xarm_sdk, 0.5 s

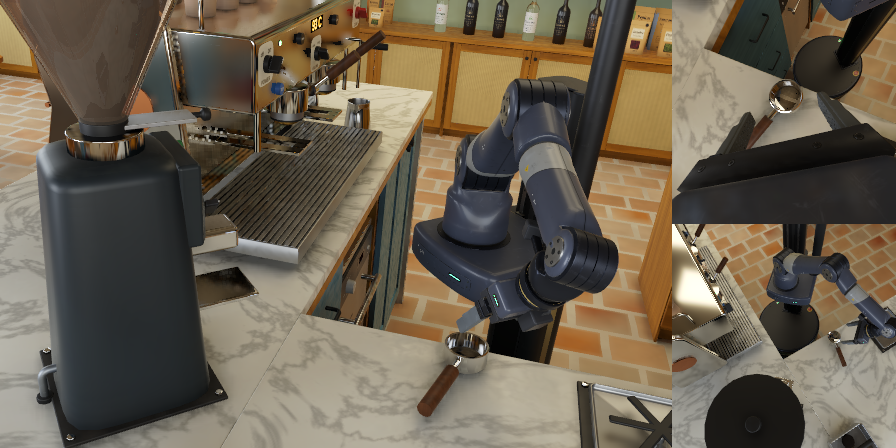R 375 400 117, -7 -61 -79, -99 11 0, 91. Camera 1016 1001 679, -46 -77 -44, -87 49 5
arm.set_servo_cartesian([374.7, 399.6, 117.4, 180.0, -38.2, -96.1])
arm.set_gripper_position(703)

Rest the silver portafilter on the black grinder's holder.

arm.set_servo_cartesian([374.0, 389.6, 99.6, 179.8, -41.4, -95.9])
